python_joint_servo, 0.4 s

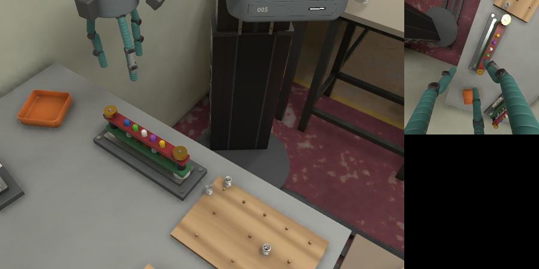R joints 51 4 10 128 -13 49 -5, 312 -339 228, 0 0 -100, 89 45 0, 79. Torso joints 841. Base. Camera 940 -192 737, -64 2 -77, 3 100 0
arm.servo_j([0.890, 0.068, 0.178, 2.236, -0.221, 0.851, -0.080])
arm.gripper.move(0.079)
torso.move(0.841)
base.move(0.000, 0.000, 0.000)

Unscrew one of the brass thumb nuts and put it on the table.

arm.servo_j([0.761, 0.278, 0.281, 2.196, -0.196, 0.773, 0.654])
arm.gripper.move(0.047)
